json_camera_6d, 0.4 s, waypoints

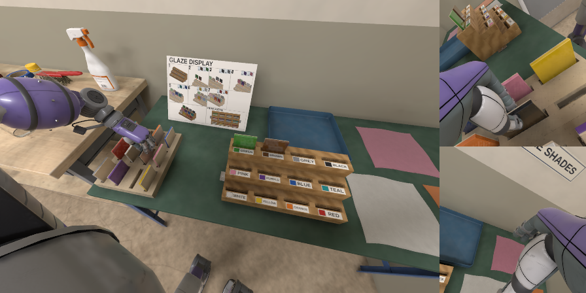R 456 -133 106, 0 61 79, 47 -70 54, 96, tips 15 -12 123, 21 106 124, 4 106 125, -13 107 122. L -295 16 579, 0 62 79, -98 -16 12, 3, tips 14 -37 125, 18 -54 126, 4 -55 125, -13 -54 122. Base. Head 28 52. Camera 543, 0 -62 -79
{"right": {"position": [0.456, -0.133, 0.106], "rotation": [-0.884, -0.370, 0.287, 0.468, -0.697, 0.543], "gripper": 0.096, "thumb": [0.015, -0.012, 0.123], "index": [0.021, 0.106, 0.124], "middle": [0.004, 0.106, 0.125], "ring": [-0.013, 0.107, 0.122]}, "left": {"position": [-0.295, 0.016, 0.579], "rotation": [-0.200, 0.770, -0.606, -0.980, -0.159, 0.120], "gripper": 0.003, "thumb": [0.014, -0.037, 0.125], "index": [0.018, -0.054, 0.126], "middle": [0.004, -0.055, 0.125], "ring": [-0.013, -0.054, 0.122]}, "base": [0.000, 0.000, 0.000], "head": [0.488, 0.908]}

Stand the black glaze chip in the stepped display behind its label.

{"right": {"position": [0.456, -0.134, 0.106], "rotation": [-0.884, -0.370, 0.287, 0.468, -0.697, 0.543], "gripper": 0.096, "thumb": [0.015, -0.012, 0.123], "index": [0.021, 0.106, 0.124], "middle": [0.004, 0.106, 0.125], "ring": [-0.013, 0.107, 0.122]}, "left": {"position": [-0.294, -0.014, 0.542], "rotation": [-0.191, 0.772, -0.607, -0.982, -0.153, 0.115], "gripper": 0.000, "thumb": [0.017, -0.063, 0.115], "index": [0.019, -0.038, 0.120], "middle": [0.004, -0.050, 0.122], "ring": [-0.012, -0.048, 0.120]}, "base": [0.000, 0.000, 0.000], "head": [0.485, 0.908]}
